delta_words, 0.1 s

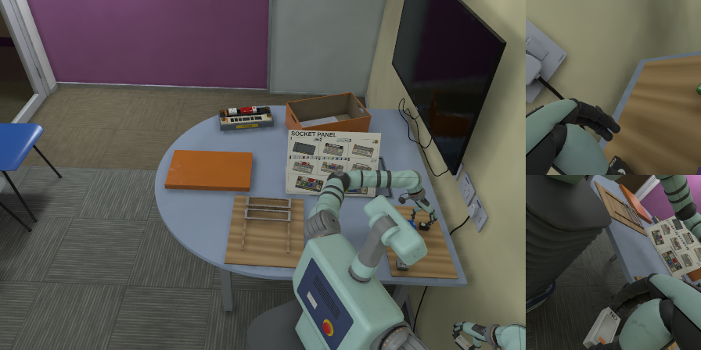R 659 1288 612, 0 100 0, -56 0 83, 38, tips 12 13 105, 20 63 105, 5 63 105. L 680 1320 1147, -2 100 -1, -88 -1 48, 51, tips 13 -7 104, 20 -71 105, 5 -72 105. Base. Camera 1419, 1 68 73, 100 -2 0

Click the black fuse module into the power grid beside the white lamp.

R right 0 close 15t503538486i498480495m500480493 L right 30 down 12 away 23 tipaway 1 ccw 10 close 1t500500500i500500500m500500500
